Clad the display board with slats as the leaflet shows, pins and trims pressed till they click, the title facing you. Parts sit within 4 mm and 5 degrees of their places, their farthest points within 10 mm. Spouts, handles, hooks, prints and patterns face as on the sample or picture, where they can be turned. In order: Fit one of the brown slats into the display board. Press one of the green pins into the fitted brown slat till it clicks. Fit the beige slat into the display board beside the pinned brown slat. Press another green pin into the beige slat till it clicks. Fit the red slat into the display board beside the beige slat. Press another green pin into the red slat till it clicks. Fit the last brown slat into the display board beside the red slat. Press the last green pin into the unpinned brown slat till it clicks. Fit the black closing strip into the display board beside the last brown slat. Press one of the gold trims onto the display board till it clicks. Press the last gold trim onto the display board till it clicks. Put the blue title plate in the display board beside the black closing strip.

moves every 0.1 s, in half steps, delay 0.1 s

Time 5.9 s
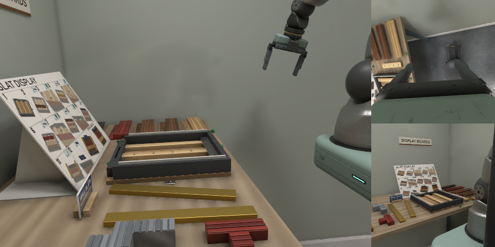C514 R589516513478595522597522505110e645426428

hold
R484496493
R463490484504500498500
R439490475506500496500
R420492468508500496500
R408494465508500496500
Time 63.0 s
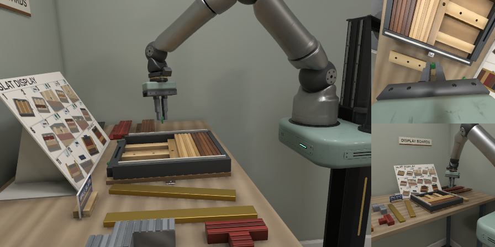C514 R479552482506598483416495446012e549451460

R511496452504466504500e521488481
R513496453504464504500e521490483
R513498453504464504500e521490483
R511500452504466504500
R511500452504466504500
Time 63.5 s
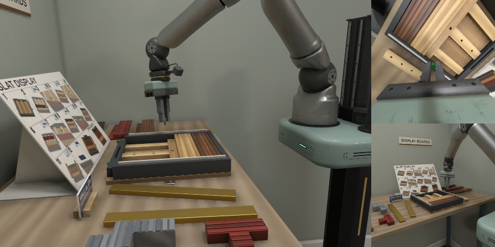C514 R483550469506599489439495421012e555447455

R511500452504466506500
R511502452504466506500
R511506452504464504500
R511508452504464504500
R512510455504466504500
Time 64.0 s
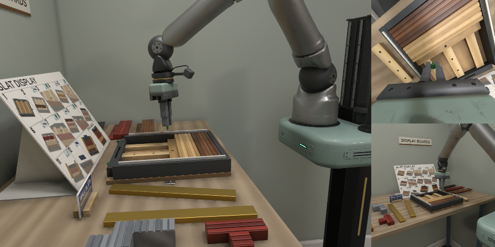C514 R486551456504600494469496405012e560445451

R512514457504466504500
R508522462504466504500
R506526468504468504500
R505524480502476504500
R503520490502484502500
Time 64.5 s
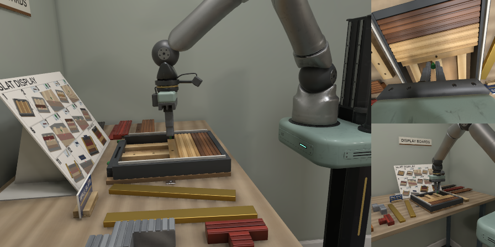C514 R488556445501600499501499400012e562446447

R500512496500490502500
hold
hold
R500500500
hold
hold
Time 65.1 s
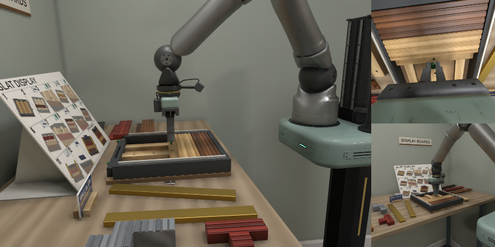C514 R489559444500600499509499400012e561446447

hold
R504514498504500504500
R506526496504500508500e507506480
R506528496
R502524500
R500524502
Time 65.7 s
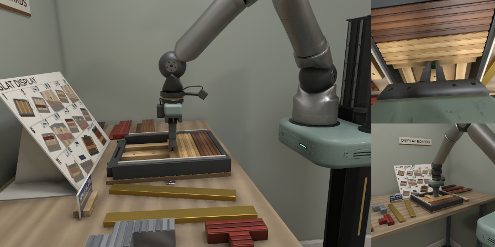C514 R490564443496600501509501400012e562447444

R500524500
R502530500
R502532500
R502532500
R502532500502500498500
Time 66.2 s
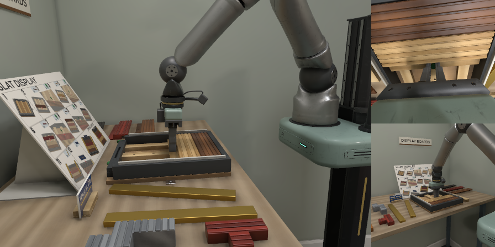C514 R489567443496600500509500400012e560449444

hold
hold
R502518500
R502506500
R502502500
R502500500
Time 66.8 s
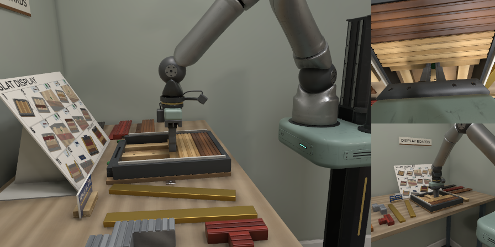C514 R489567443496600501510501400012e560449444

hold
hold
R502498500502500500510
hold
R500500500
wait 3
